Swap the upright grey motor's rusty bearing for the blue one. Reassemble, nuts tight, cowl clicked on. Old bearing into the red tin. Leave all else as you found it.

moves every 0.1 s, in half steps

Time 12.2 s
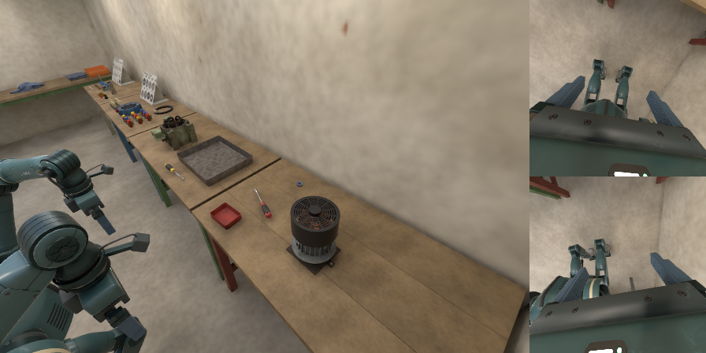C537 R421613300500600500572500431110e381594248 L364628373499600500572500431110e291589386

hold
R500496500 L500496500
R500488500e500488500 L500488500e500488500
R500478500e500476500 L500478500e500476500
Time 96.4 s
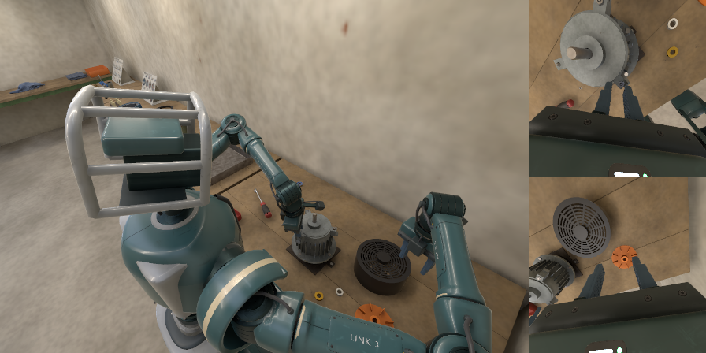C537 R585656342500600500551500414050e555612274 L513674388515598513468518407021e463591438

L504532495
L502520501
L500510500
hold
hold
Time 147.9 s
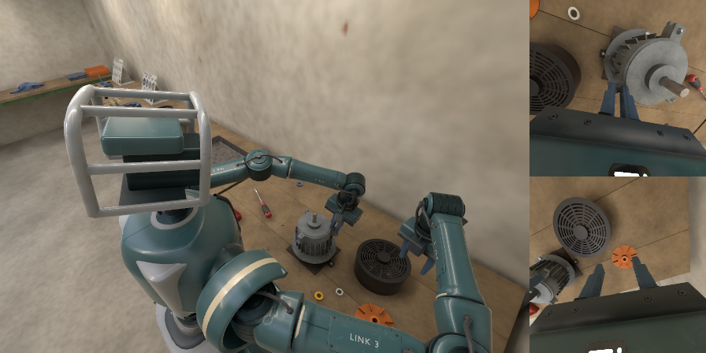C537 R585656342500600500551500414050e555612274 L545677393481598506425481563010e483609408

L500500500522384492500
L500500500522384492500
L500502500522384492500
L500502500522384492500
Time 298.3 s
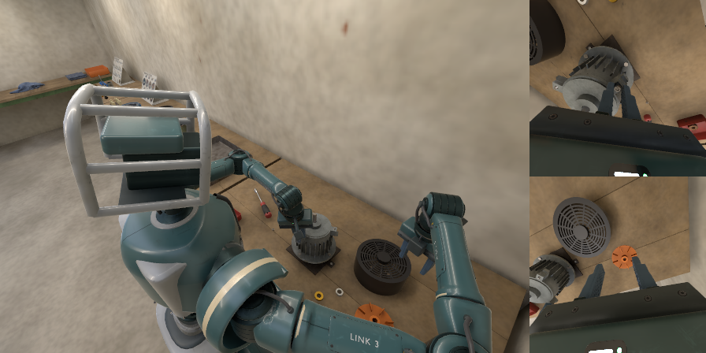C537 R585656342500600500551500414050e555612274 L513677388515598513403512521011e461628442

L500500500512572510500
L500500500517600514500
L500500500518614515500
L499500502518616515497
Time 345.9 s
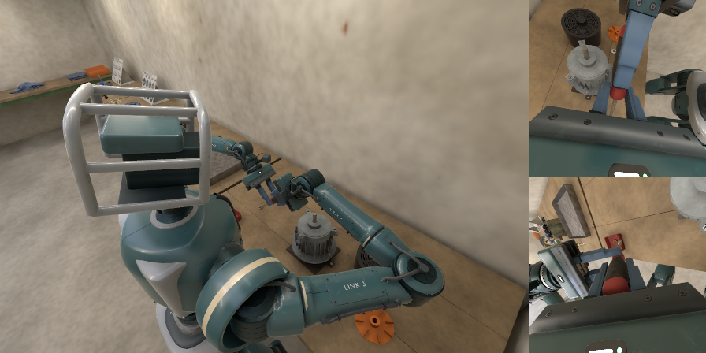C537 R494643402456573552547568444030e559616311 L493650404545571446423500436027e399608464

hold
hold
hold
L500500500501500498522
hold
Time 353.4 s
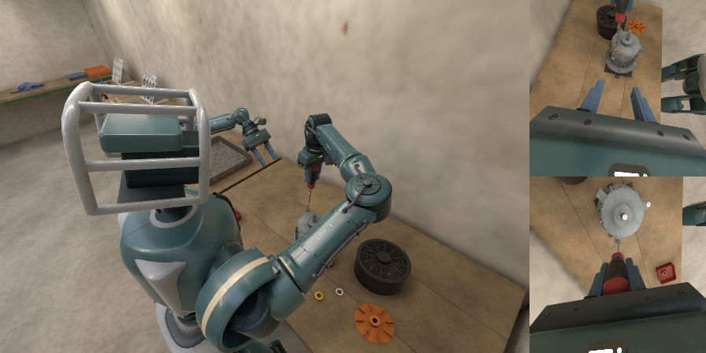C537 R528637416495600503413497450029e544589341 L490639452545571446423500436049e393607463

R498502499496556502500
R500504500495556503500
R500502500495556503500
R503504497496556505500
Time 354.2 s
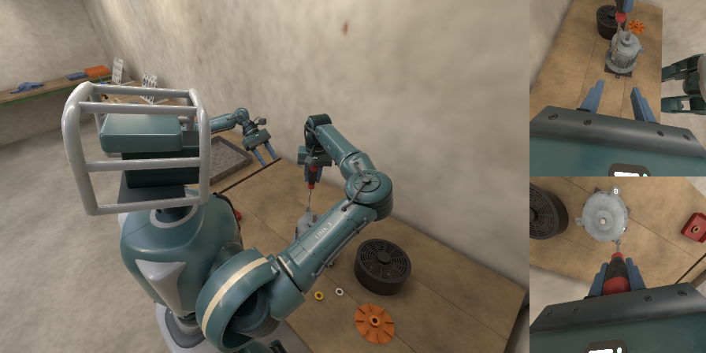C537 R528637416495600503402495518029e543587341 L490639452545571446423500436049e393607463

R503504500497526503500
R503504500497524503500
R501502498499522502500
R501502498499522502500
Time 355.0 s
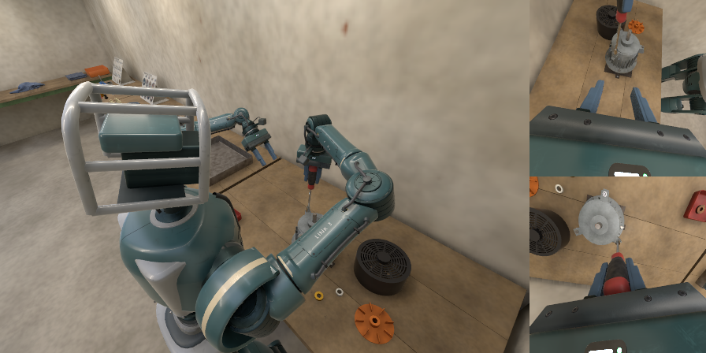C537 R528637416495600503407494536029e544586340 L490639452545571446423500436049e393607463

R502500501
hold
hold
R500494500
R500488500
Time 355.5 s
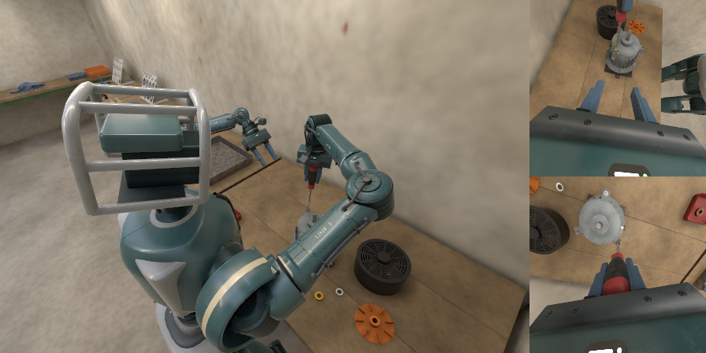C537 R528636416495600503407494535029e544586340 L490639452545571446423500436049e393607463

R501482498
R503480500500494500500
R505468497502470501500
R501454493503444500500
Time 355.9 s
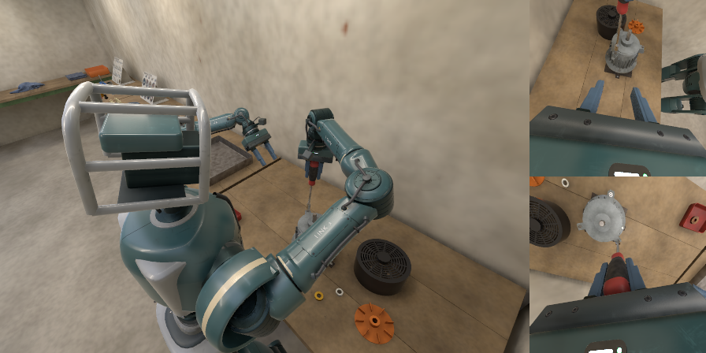C537 R528631415494600503403493522029e543585340 L490639452545571446423500436049e393607463

R500440482506422500500
R501436474504410501500
R501442462506400502500
R497454453506392502500
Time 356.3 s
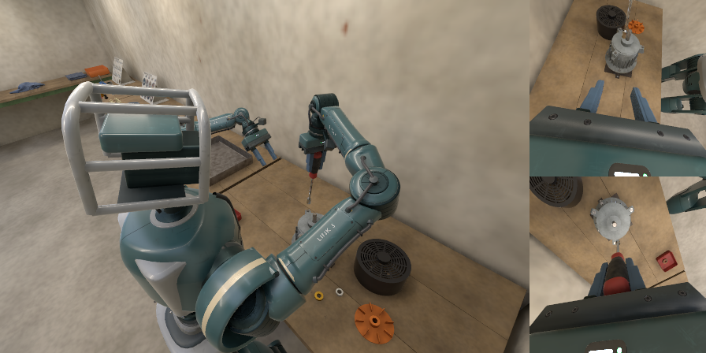C537 R528619409492600501410493457029e544582337 L490639452545571446423500436049e393607463

R494472442509388502500
R489490441509388502500e525508458
R492510444509388505500e523504454
R489524448509390505500e524514460
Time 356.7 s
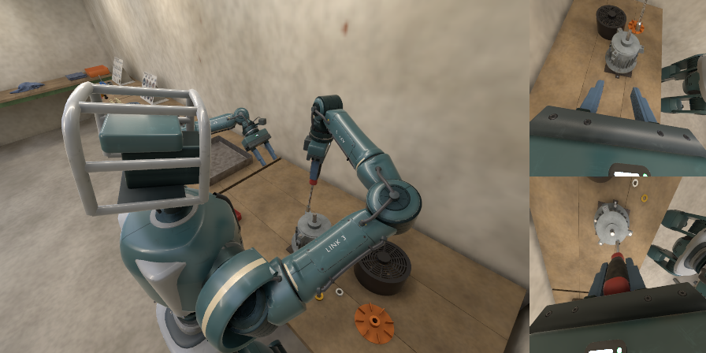C537 R526618397489599499469496405029e549583328 L490639452545571446423500436049e393608463

R489542454510396506500e527534465
R487556466509404505500
R488560477509414505500
R490554487509428505500
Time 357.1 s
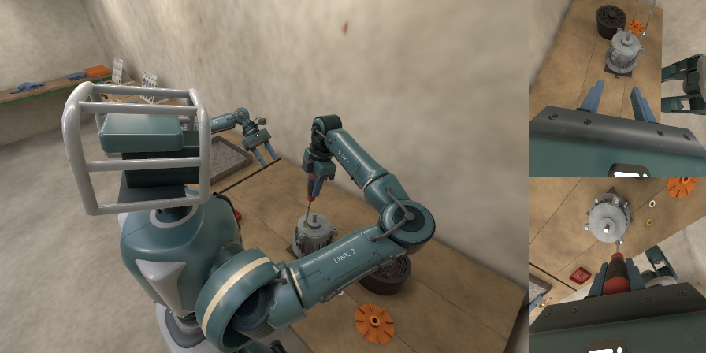C537 R524628391486599497528501404029e554592323 L490639452545571446423500436049e393607463

R494540495505456504500
R496526499
R497516500
R498510499500500500500
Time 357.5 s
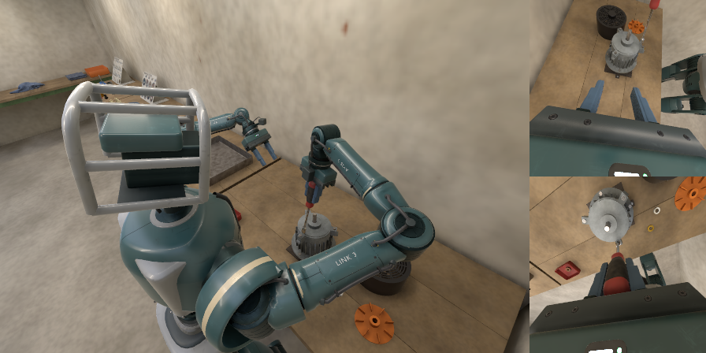C537 R523634390485599496547504412029e555596323 L490639452545571446423500436049e393607463

hold
R500502500
hold
hold
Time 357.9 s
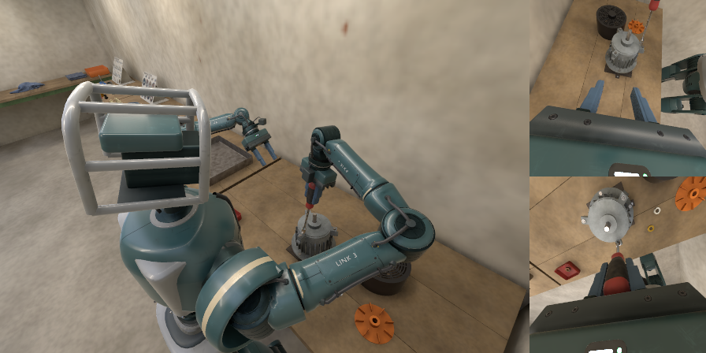C537 R523635390485599496547504412029e555597322 L490639452545571446423500436049e393607463

R500498500
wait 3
R498500499
R494500495
R491500492
R491500492
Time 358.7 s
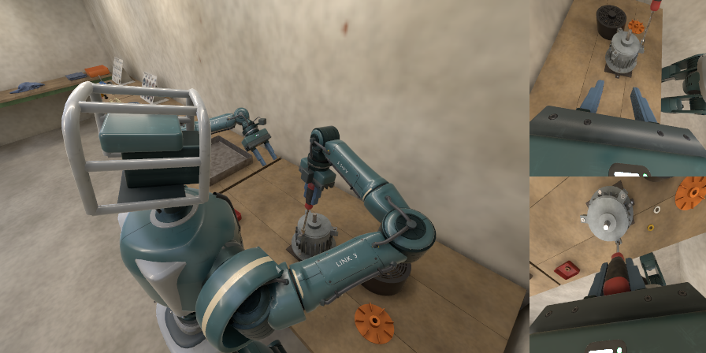C537 R522635390485599496547504412029e555597322 L490639452545571446423500436049e393607463

R495502496
R498506499
R500508500
R500508500
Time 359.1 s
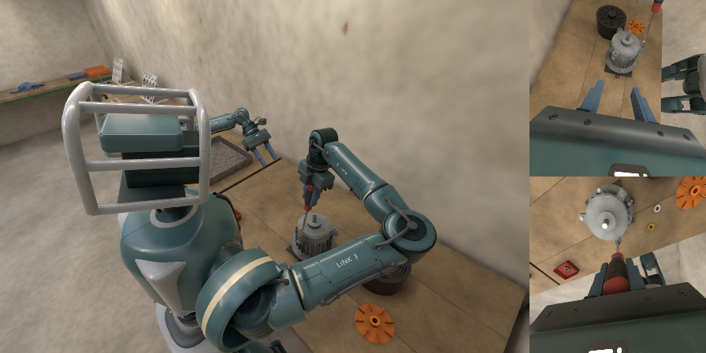C537 R521636389485599496547504412029e555597322 L490639452545571446423500436049e393607463

R500508500
R501508498
R500500500
hold
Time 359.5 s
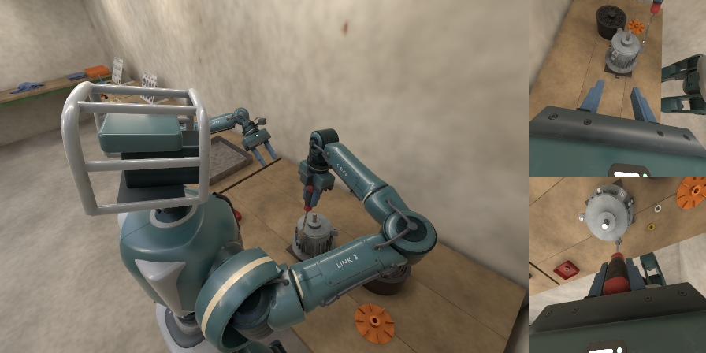C537 R521636389485599497547504412029e555598322 L490639452545571446423500436049e393607463

hold
hold
hold
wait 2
R498502499
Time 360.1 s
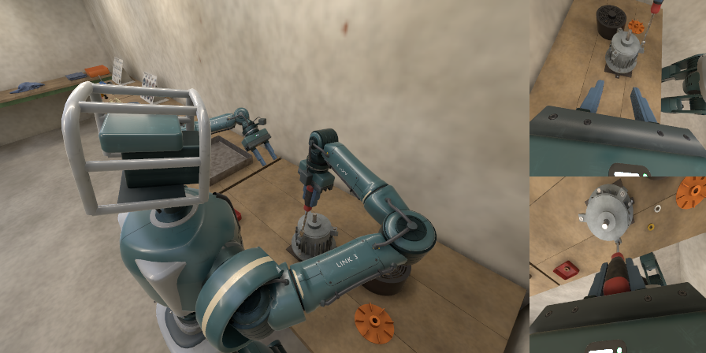C537 R521636389485599496547504412029e555598322 L490639452545571446423500436049e393607463

R497502497
R494502498
R493502496
R490502497
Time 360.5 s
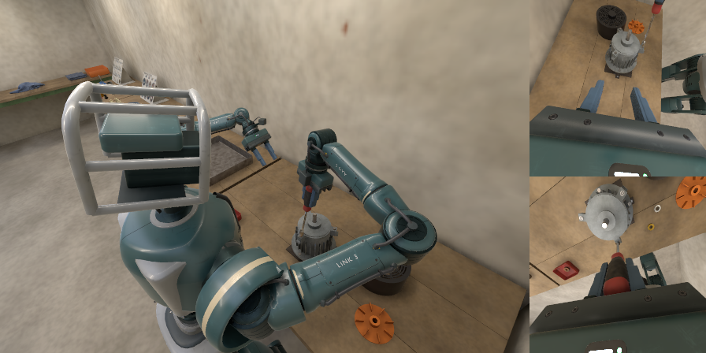C537 R520636388486599497547504412029e555597322 L490639452545571446423500436049e393607463

R491502498
R492500504
R493502502
R496502499
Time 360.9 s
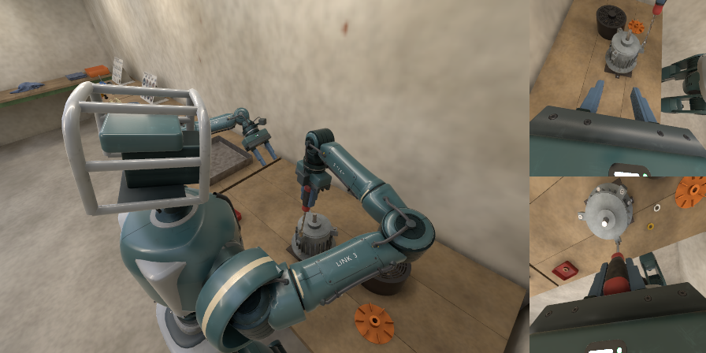C537 R520636389487599496547503412029e555597323 L490639452545571446423500436049e393607463

R497500495
R498500493
R492500494501500498500
R478500495502500488500
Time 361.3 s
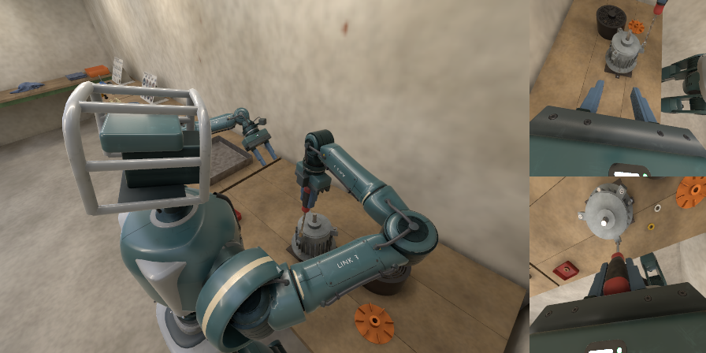C537 R519636388489599498547504412029e555597321 L490639452545571446423500436049e393607463

R476498498502500486500
hold
R496502499500500500500
hold
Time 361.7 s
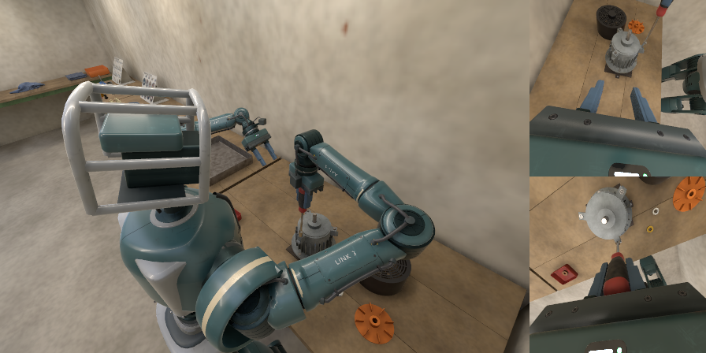C537 R516636387495600499547501412029e554595323 L490639452545571446423500436049e393607463

hold
R505502507496500507500
R515504510494500516500
R521506510496500520500
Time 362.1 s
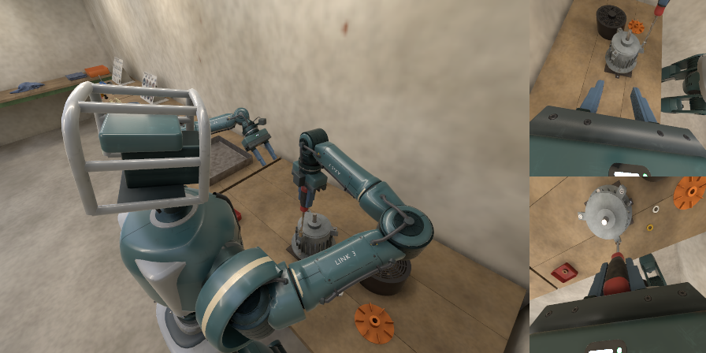C537 R518636388489599496546501411029e555596323 L490639452545571446423500436049e393607463

R509504508
hold
R494502500
R497500497
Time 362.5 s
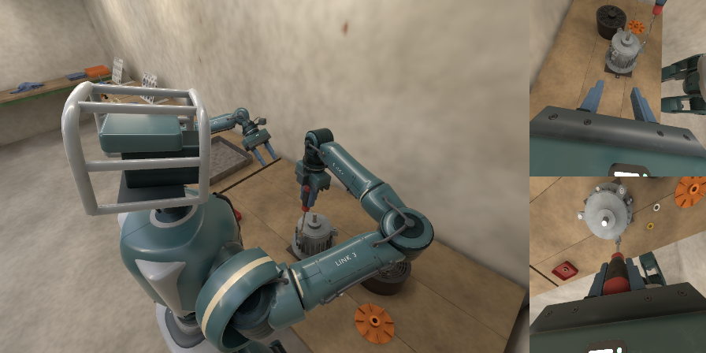C537 R519636389487599495546502411029e555597323 L490639452545571446423500436049e393607463

R500500494
R499500492
R501502490
hold
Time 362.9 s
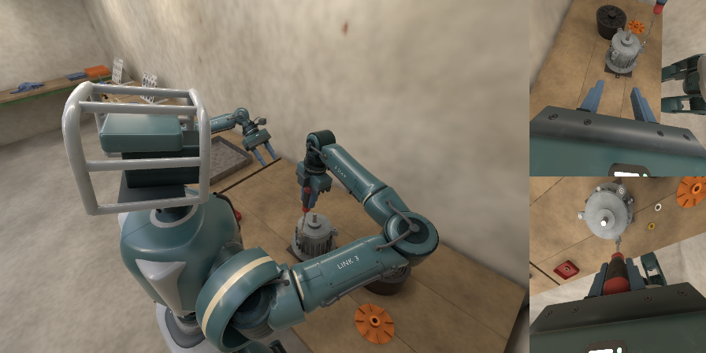C537 R520636387486599498546505411029e556598321 L490639452545571446423500436049e393607463

R498502499
R490500499498498496500
R477500499500498487500
R476500501500500484500
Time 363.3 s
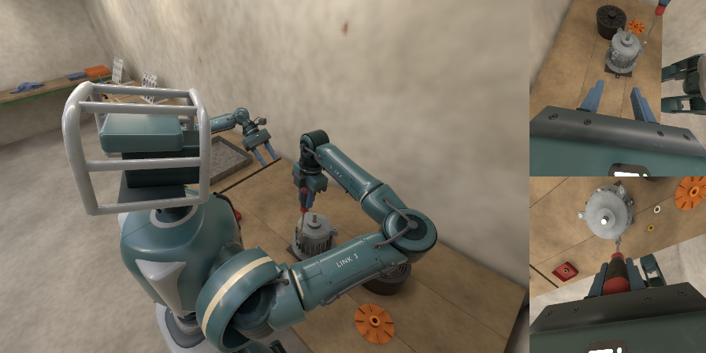C537 R517636387493600499547502412029e555596322 L490639452545571446423500436049e393607463

hold
R497502500500500500500
hold
hold
